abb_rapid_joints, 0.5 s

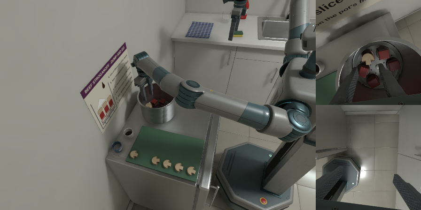R joints -15 131 39 109 -47 92 -140, 450 -355 343, 0 0 -100, 0 -100 0, 128. L joints 108 18 -111 49 -68 90 20, 788 210 156, 0 0 -100, -14 -99 0, 52. Torso joints 621. Base. Camera 283 869 939, 38 -57 -73, -88 -47 -9
T_ROB_R: MoveAbsJ [-15.0,130.9,39.4,108.8,-46.9,92.5,-140.2], vmax, fine, tool0;
T_ROB_R: g_MoveTo 128.0;
T_ROB_L: MoveAbsJ [107.8,17.8,-110.7,48.8,-67.6,90.0,19.6], vmax, fine, tool0;
T_ROB_L: g_MoveTo 51.8;
Set_torso [621.2];
Set_base [0.0,0.0,0.0];

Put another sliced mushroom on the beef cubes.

T_ROB_R: MoveAbsJ [-15.1,130.9,39.4,108.7,-47.0,92.5,-140.3], vmax, fine, tool0;
T_ROB_L: MoveAbsJ [112.3,28.5,-111.2,55.5,-68.7,92.6,21.4], vmax, fine, tool0;
T_ROB_L: g_MoveTo 55.8;
Set_base [0.1,-0.2,0.0];
